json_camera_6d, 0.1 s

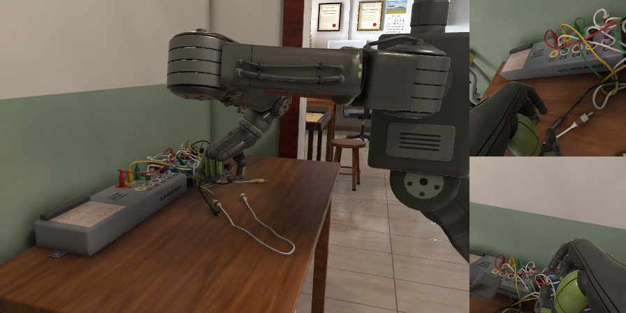R -9 -118 1018, -51 83 -23, -86 -46 23, 13, tips 17 27 106, 17 67 108, 6 44 75, -10 40 66, -22 39 60. L -29 65 886, -3 95 30, 95 -6 29, 13, tips 17 -27 107, 17 -67 108, 6 -43 74, -10 -40 66, -21 -39 59. Base. Camera 333, 1 -97 -23
{"right": {"position": [-0.009, -0.118, 1.018], "rotation": [-0.087, -0.314, -0.946, -0.858, -0.458, 0.231], "gripper": 0.013, "thumb": [0.017, 0.027, 0.106], "index": [0.017, 0.067, 0.108], "middle": [0.006, 0.044, 0.075], "ring": [-0.010, 0.040, 0.066], "little": [-0.022, 0.039, 0.060]}, "left": {"position": [-0.029, 0.065, 0.886], "rotation": [-0.298, -0.291, 0.909, 0.954, -0.060, 0.293], "gripper": 0.013, "thumb": [0.017, -0.027, 0.107], "index": [0.017, -0.067, 0.108], "middle": [0.006, -0.043, 0.074], "ring": [-0.010, -0.040, 0.066], "little": [-0.021, -0.039, 0.059]}, "base": [0.000, 0.000, 0.000]}

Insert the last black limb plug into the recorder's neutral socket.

{"right": {"position": [-0.008, -0.118, 1.018], "rotation": [-0.086, -0.314, -0.945, -0.858, -0.458, 0.230], "gripper": 0.013, "thumb": [0.017, 0.027, 0.106], "index": [0.017, 0.067, 0.108], "middle": [0.006, 0.044, 0.075], "ring": [-0.010, 0.040, 0.067], "little": [-0.021, 0.039, 0.060]}, "left": {"position": [-0.027, 0.089, 0.894], "rotation": [-0.363, -0.293, 0.884, 0.931, -0.078, 0.357], "gripper": 0.013, "thumb": [0.017, -0.027, 0.107], "index": [0.017, -0.066, 0.108], "middle": [0.006, -0.044, 0.074], "ring": [-0.010, -0.040, 0.066], "little": [-0.021, -0.039, 0.059]}, "base": [0.000, 0.000, 0.000]}
